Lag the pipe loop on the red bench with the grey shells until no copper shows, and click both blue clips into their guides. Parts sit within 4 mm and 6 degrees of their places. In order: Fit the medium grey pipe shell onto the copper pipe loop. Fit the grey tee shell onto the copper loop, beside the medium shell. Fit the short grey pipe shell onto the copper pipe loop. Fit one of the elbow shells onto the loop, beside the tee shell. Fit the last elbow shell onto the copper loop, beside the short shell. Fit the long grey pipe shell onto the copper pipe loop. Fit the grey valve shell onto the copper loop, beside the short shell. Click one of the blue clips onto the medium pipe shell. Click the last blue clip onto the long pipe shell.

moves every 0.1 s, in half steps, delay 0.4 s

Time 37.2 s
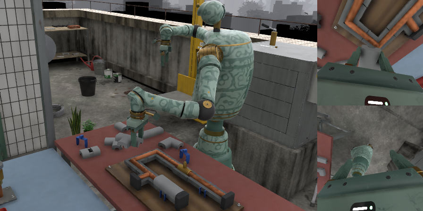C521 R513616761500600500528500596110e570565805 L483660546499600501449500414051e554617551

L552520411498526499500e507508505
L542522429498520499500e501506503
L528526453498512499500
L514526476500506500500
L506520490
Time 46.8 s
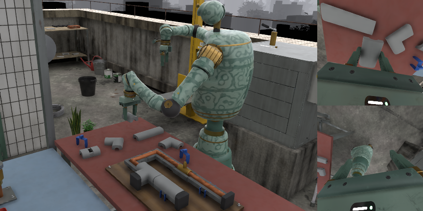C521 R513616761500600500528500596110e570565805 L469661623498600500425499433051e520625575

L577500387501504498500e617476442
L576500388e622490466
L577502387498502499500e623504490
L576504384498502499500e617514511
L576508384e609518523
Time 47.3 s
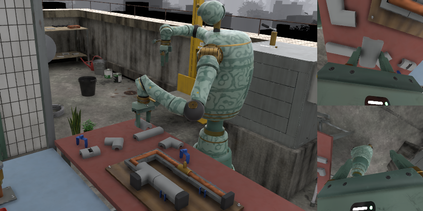C521 R513616761500600500528500596110e570565805 L488659593499600501423500436051e548618553

L577512385497502497500e593520532
L573514390
L563520405498502499500
L553524424
L536528450
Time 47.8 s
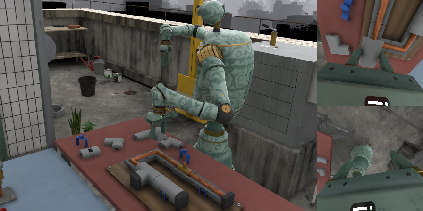C521 R513616761500600500528500596110e570565805 L507660563499600501422500437051e577622555

L520530473e503526529
L509522489e498520521
L503512497e498510510
Le498502504
hold
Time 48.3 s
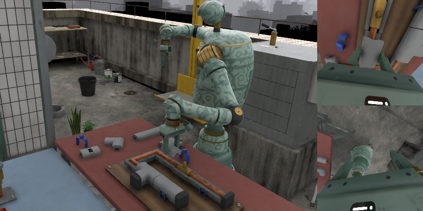C521 R514616761500600500528500596110e570565805 L518667545499600500422500438051e586628564

hold
hold
L500504500
L502510501500502500500
L502518501
L502524501
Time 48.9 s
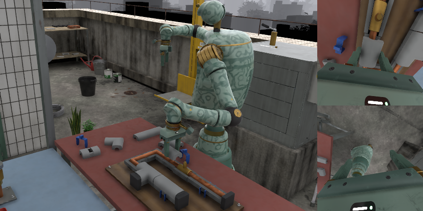C521 R513616761500600501528500596110e570565805 L519668545500600500422500438051e586630565

L500524500
L500522500e492518519
L502518501e493516517
L503514499e495510511
L500510500e495506507
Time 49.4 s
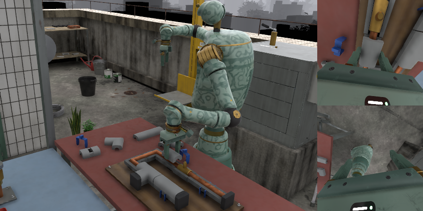C521 R513616761500600501528500596110e570565805 L519672545500600500421500439051e586632568

L500508500
hold
hold
hold
L500500500501500498519
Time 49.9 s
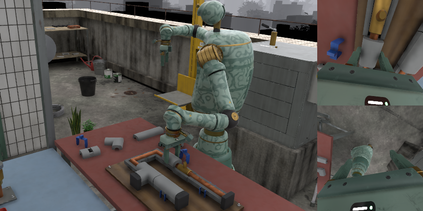C521 R513616761500600501528500596110e570565805 L519677545500600500421500439051e584636572

hold
hold
hold
hold
hold
hold
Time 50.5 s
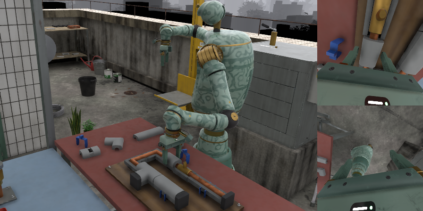C521 R513616761500600501528500596110e570565805 L519677545500600500421500439070e584635571

L502484501
L499468502
L491458507499504502500
L478454517499512502500
L455458540500526500500e473476461
L441468560503540499500e454482464
L438478572502552501500e449486471
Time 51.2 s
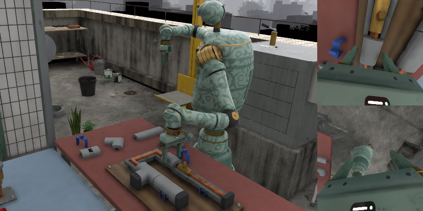C521 R513616761500600501528500596110e570565805 L519672545500600500421500439070e585632568

L447486578500558500500e453478466
L461492579500560500500e459480473
L473496576502562501500e466494488
L486500576502562501500e473506502
L496502578502562501500e479512509
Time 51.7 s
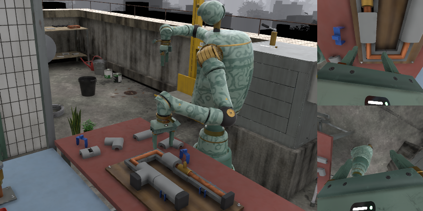C521 R513616761500600501528500596110e570565805 L507664557500600500407500463070e577628560

L510506582502562501500e488516513
L522512584502560501500e496516516
L535522588502556501500e506510511
L545532585502552501500e517518522
L544546568501540498500e531534541
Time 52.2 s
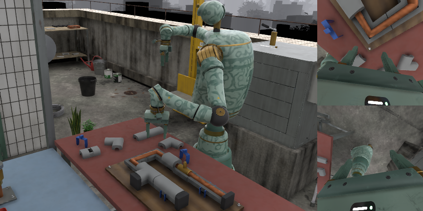C521 R513616761500600501528500596110e570565805 L502664580500600500403500525070e568627558

L533552546501524498500e539540553
L520548525500512500500e535532547
L509538510e526522532
L502522501e514510519
L501510498
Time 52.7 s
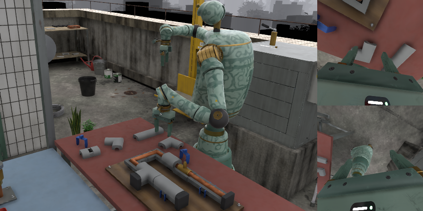C521 R513616761500600501528500596110e570564805 L512672601500600500424500565070e573633566

hold
hold
hold
L500510500
L501522498
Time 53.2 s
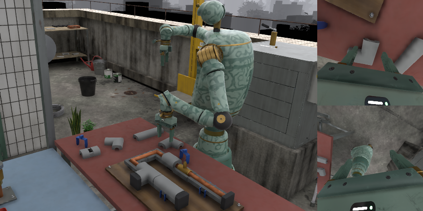C521 R513616761500600501528500596110e570564805 L513679603500600500426500567070e577636571

L501532498
L501536498502500501500e513510521
L501530498
L500520500
hold
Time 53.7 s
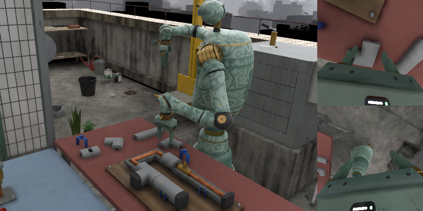C521 R513616761500600500528500596110e570564805 L513684603500600500426500567070e578637572

L500502500
hold
L500500500500498500478
hold
hold
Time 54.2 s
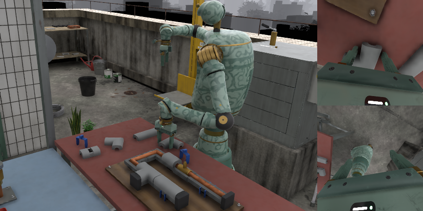C521 R513616761500600501528500596110e570565805 L513688603500600501426499567070e580638575

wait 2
L501498498500500500496
hold
L500500500
hold
L500492500
L500476500
L495454496498498499500
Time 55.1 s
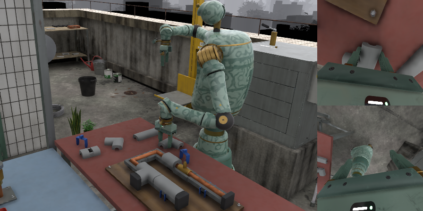C521 R513616761500600501528500596110e570565805 L513689602500600501425500567051e580638575

L489428489498496499500
L478414476500488500500e449470445
L462412461501476498500e434452428
L446422441501462498500e431440426
L436438424500450500500e443440440
L437456416500442500500e458454459
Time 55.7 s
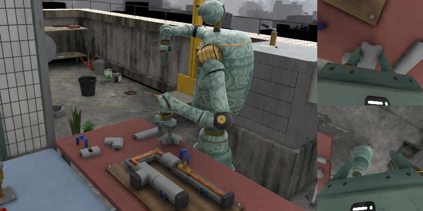C521 R513616761500600500528500596110e570565805 L511677601500600500424500565051e573635567

L442472414500440500500e469468475
L449486412499440502500e480480485
L456496413497438501500e484488491
L462500409497438501500e484492496
L467502407497438501500e484494496
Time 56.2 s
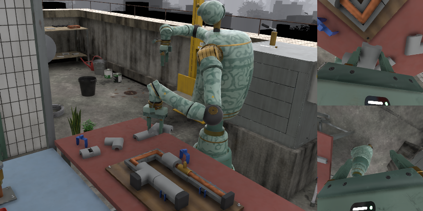C521 R513616761500600500528500596110e570565805 L496660583501600500404501528051e559621553

L473506402499440502500e486496498
L478510396500442500500e482498501
L483516400498450499500
L490526414497460501500
L495530438496474500500
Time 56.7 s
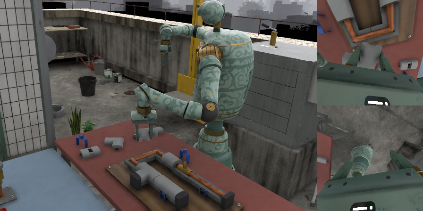C521 R513616761500600500528500596110e570565805 L485660559500600501404501471051e555619552

L501532466497486501500
L502526486
L502516496498500499500
L502508501
hold
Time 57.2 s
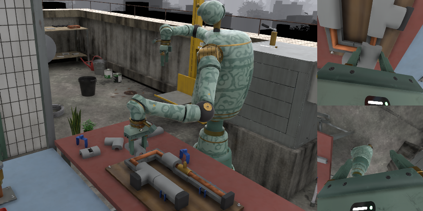C521 R513616761500600500528500596110e570565805 L481665538500600501420501439051e551619553

hold
hold
L500508500
L500518500
L499522502e497516514
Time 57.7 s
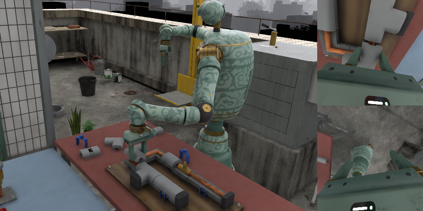C521 R513616761500600501528500596110e570565805 L481669537500600500422500438051e551621554

L500524500
L503524499
L503522499
L501518498499500502500
L500514500
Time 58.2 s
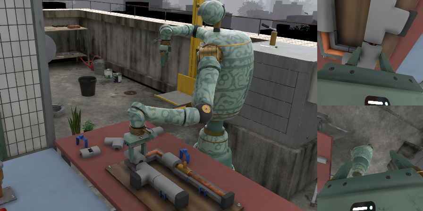C521 R513616761500600501528500596110e570565805 L481672537500600500422500438051e550623555

L500510500
L500506500
L500506500
hold
hold
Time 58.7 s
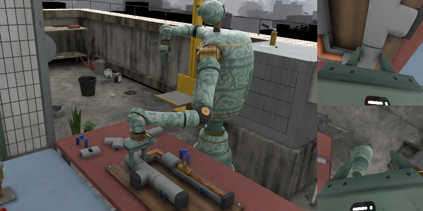C521 R513616761500600501528500596110e570565805 L481677536500600500422500438051e550625558

L500502500500500500519
L500500500
hold
hold
hold
hold
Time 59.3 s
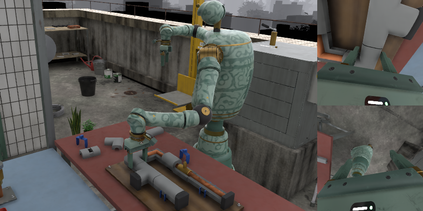C521 R513616761500600500528500596110e570565805 L481678536500600500422500438070e550625558

hold
L502484501
L501468503
L495456511500502500500
L488452525503506499500
L472456551503514499500
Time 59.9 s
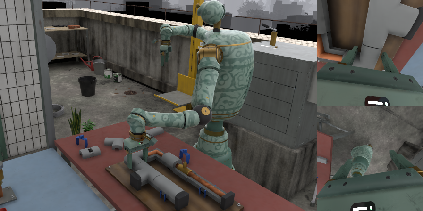C521 R513616761500600501528500596110e570565805 L481678536500600500422500438070e550625558

L460466577500522500500e470492501
L453478593500528500500e459498509
L451488599500532500500e453502515
L448494600500534500500e445504523
L448498602502536501500e441510532
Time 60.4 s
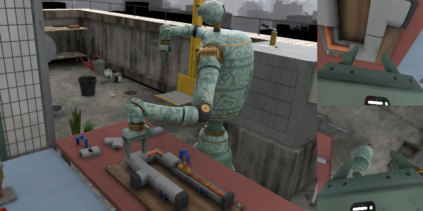C521 R513616761500600501528500596110e570565805 L477666545500600500417500444070e547621555

L447502604502536501500e439516544
L449510602502536501500e439520555
L449522598502532501500e444524563
L455532590502526501500e450526568
L465544570500520500500
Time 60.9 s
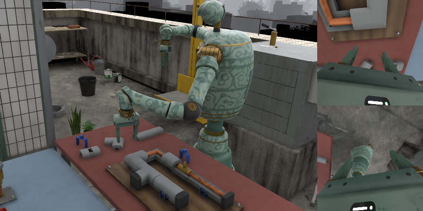C521 R513616761500600501528500596110e570565805 L465664568500600500405500468070e536621560

L477552547500512500500
L490548524501506503500
L497536507501502503500
L500522500
L500510500
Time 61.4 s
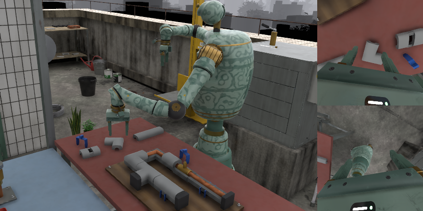C521 R513616761500600501528500596110e570564805 L453671593501600500400501495070e522627576

L502504501
hold
hold
hold
L501510498
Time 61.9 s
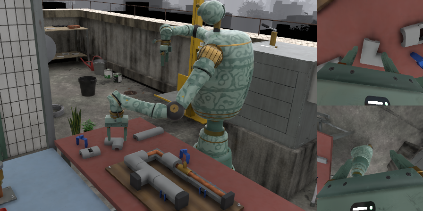C521 R513616761500600501528500596110e570565805 L452679596500600500400500497070e522630580

L499522497
L501534498
L501536498500502500500
L500530500
L500518500
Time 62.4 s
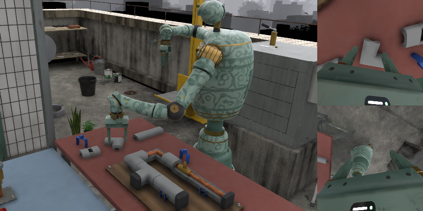C521 R513616761500600500528500596110e570565805 L452681596500600500400500497070e522630580

L500508500
hold
L500500500
L502500501500500500478
hold
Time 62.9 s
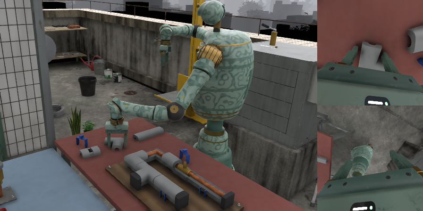C521 R513616761500600500528500596110e570565805 L452688596500600500400500498070e522631582

hold
hold
hold
L501498498499500502496
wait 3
L500486500
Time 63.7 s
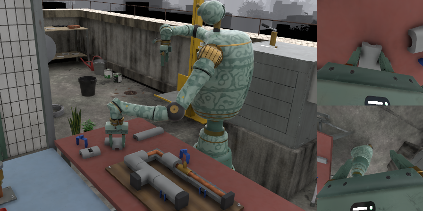C521 R513616761500600501528500596110e570565805 L452689596500600500400500498051e523632582

L500472500
L505450498501498498500
L511430494501496498500e501490483
L526416485498494499500
L543414474498490499500
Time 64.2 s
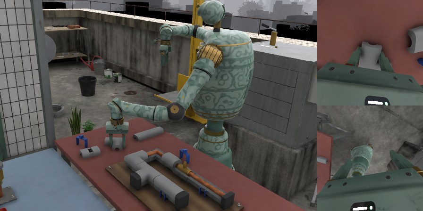C521 R513616761500600501528500596110e570565805 L452687596500600500400500498051e523631582

L559424461501484498500
L571440453501478498500
L581458449501472498500e567462421
L588474448501470498500e580466431
L592486445501468498500e589474446
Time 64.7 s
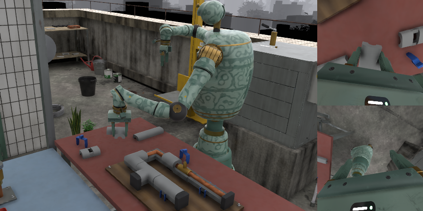C521 R513616761500600500528500596110e570565805 L457669593499600499400499493051e526628573

L592494445501466498500e594482461
L592502445501466498500e599494475
L592506445501468498500e601502491
L590510444499470497500e597510505
L584514448499474497500e590514517
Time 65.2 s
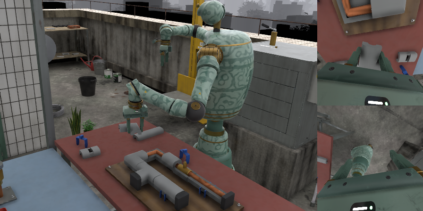C521 R513616761500600500528500596110e570565805 L480659577499600500406499466051e550619553

L572522456499480497500e576518525
L555528466499484497500e559522531
L534530479e534524529
L515528491500496500500e517520522
L503518497e505514513
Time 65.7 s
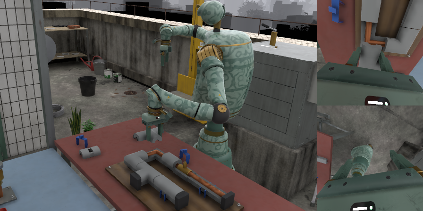C521 R513616761500600500528500596110e570565805 L501661564500600501417500444051e570621553

L503508499
L502502501
hold
L500500500
hold
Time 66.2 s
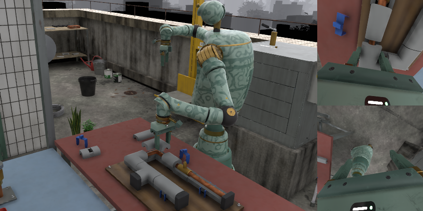C521 R513616761500600501528500596110e570565805 L509668559500600500422501438051e579627560

hold
L500506500
L500512500
L500518500
L501522498
L502524496
L500522496
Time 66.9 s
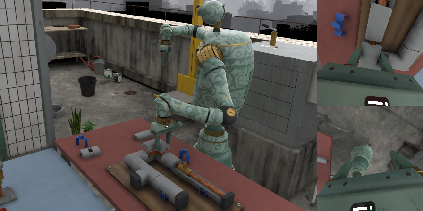C521 R513616761500600501528500596110e570565805 L509669559500600500422500438051e579627560

L500518496e499516519
L501516498
L500512500
L500506500
hold
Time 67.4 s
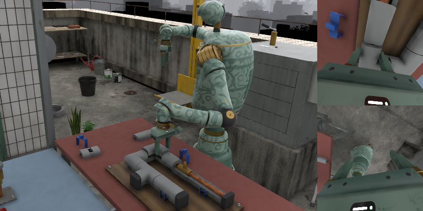C521 R513616761500600501528500596110e570565805 L509674558500600500422501438051e579631564

L500502500500502500500
hold
hold
L499500502500500500519
hold
L500498500
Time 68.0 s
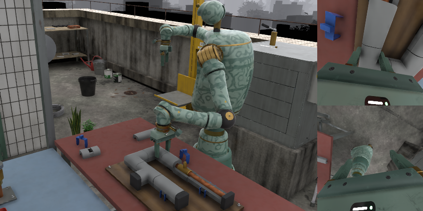C521 R513616761500600500528500596110e570565805 L509677558500600500421500438051e579633567

hold
hold
hold
hold
hold
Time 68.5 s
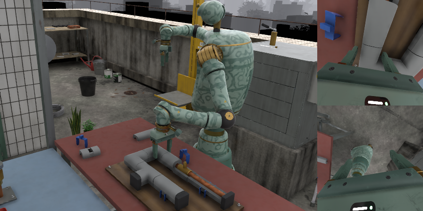C521 R513616761500600500528500596110e570565805 L508677558500600500421501438070e579633566

L500484500
L499466502
L498454516500508500500
L492452536499516502500e492474471
L485460563500532500500e478480474
L477472588500548500500e462486476
L474482600500560500500e449490481
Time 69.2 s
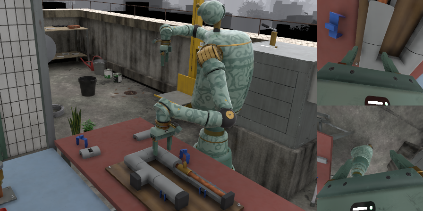C521 R513616761500600501528500596110e570565805 L508672559500600500421500439070e579631564

L474488602500564500500e440496488
L475492598502566501500e434502497
L476496596503566499500e431508504
L476500596503566499500e426508511
L474502595502566501500e418500510
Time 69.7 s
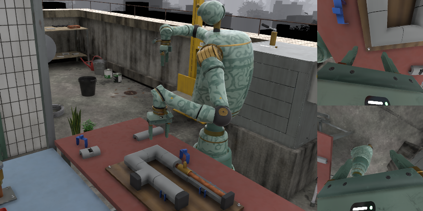C521 R513616761500600501528500596110e570565805 L503664582500600499402499480070e568625557

L474504595502564501500e419508523
L474510600502564501500e419516538
L473520603502564501500e425526556
L474530602502560501500
L478542586502546501500e463538569
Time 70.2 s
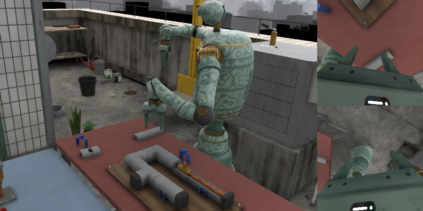C521 R513616761500600501528500596110e570565805 L498664605500600499406500534070e552626558

L484552565502532501500e487534557
L491550537502518501500e507530542
L496540516e517524527
L498524504
L500512500
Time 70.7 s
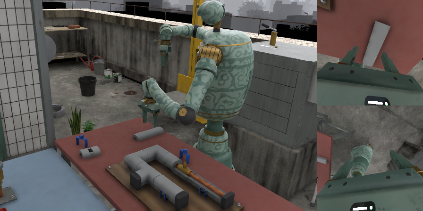C521 R513616761500600501528500596110e570565805 L492673630500600499435500576070e535634575

hold
hold
hold
L501510503
L501522503
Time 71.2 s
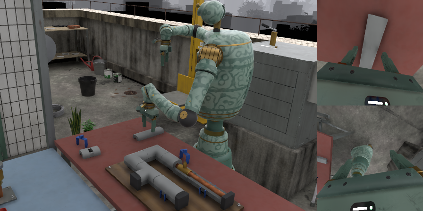C521 R513616761500600501528500596110e570565805 L491680632500600500438500578070e538638579

L500534500
L500538500
L500530500
L502520501
hold
L500502500
